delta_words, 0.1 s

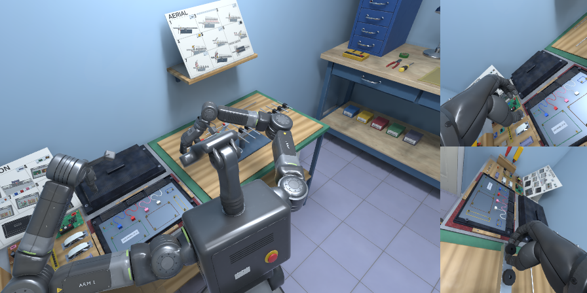R -172 778 846, 1 100 0, -94 0 -33, 24, tips 15 27 125, 24 65 126, 7 66 125, -10 40 66, -22 39 59. L -457 615 546, -5 100 9, 53 10 -84, 35, tips 15 -22 124, 23 -72 125, 6 -72 125, -10 -40 66, -21 -39 60. Base. Camera 1739, -4 66 75, 100 6 0

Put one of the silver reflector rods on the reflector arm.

R left 1 ccw 11 close 4t500500499i500497500m500497500r500500500l500500500 L right 0 open 1t500500500i500500500m500501500r499500500l500500500 B500500500
